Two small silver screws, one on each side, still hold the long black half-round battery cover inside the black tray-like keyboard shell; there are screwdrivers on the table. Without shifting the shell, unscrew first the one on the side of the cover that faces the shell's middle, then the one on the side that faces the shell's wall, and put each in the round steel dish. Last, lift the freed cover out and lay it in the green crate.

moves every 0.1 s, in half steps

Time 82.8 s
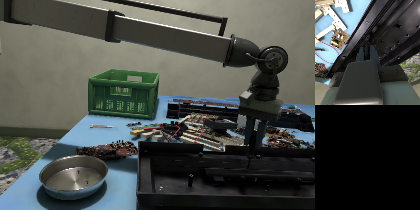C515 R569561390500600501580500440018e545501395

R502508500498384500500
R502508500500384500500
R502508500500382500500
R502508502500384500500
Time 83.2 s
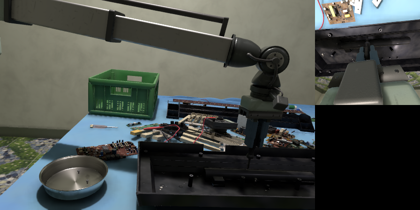C515 R569561390500600500597500526018e545501395

R502508502500384500500
R502508502500384500500
R502508502500384500500
R500508502500416500500
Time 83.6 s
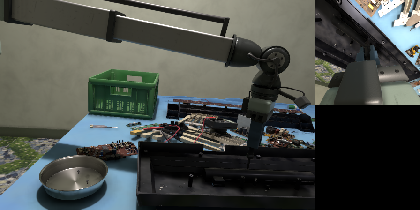C515 R570561391499600500550500587018e546501396

hold
hold
hold
R500500500500498500500
R500492500500504500500
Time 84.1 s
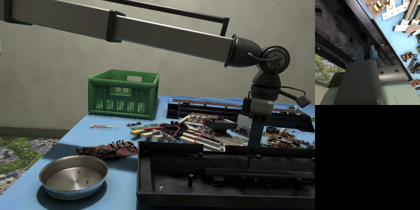C515 R570561391500600500543500590018e546501396

R500490500500542500500
R500494498500586500500
R498498498500610500500
R498500498500614500500
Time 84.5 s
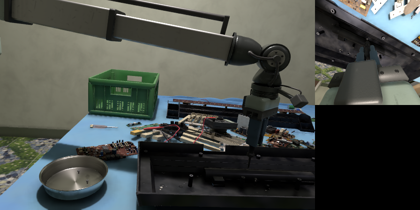C515 R570560390500600500581500558018e546500396

R498500498500612500500
R498500498500614500500
R498500500500614500500
R498500500500614500500
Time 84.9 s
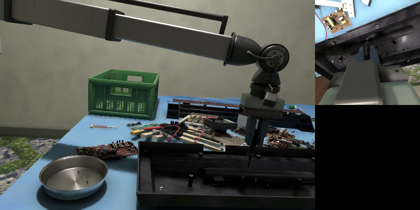C515 R569560390500600500598500481018e545500395

R498500500500614500500
R496498501500612500500
R496498503500614500500
R498500502500614500500
